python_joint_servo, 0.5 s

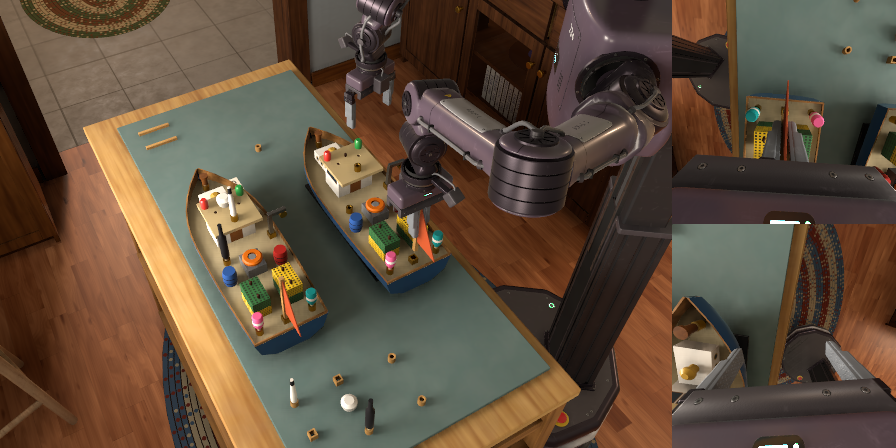R joints 108 29 -124 96 -63 13 13, 500 -149 133, 0 0 -100, -60 -80 0, 110. L joints 121 55 -127 128 -75 8 106, 366 241 178, -4 6 -100, 79 61 0, 7. Torso joints 823. Base. Camera 382 1089 1135, 11 -66 -75, -99 -15 -1
right.servo_j([1.877, 0.503, -2.166, 1.673, -1.099, 0.222, 0.222])
right.gripper.move(0.110)
left.servo_j([2.113, 0.955, -2.217, 2.237, -1.302, 0.136, 1.853])
left.gripper.move(0.007)
torso.move(0.823)
base.move(0.000, 0.000, 0.000)

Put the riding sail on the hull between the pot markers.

right.servo_j([1.876, 0.501, -2.166, 1.672, -1.099, 0.222, 0.222])
left.servo_j([2.112, 0.961, -2.220, 2.233, -1.303, 0.134, 1.844])
left.gripper.move(0.000)
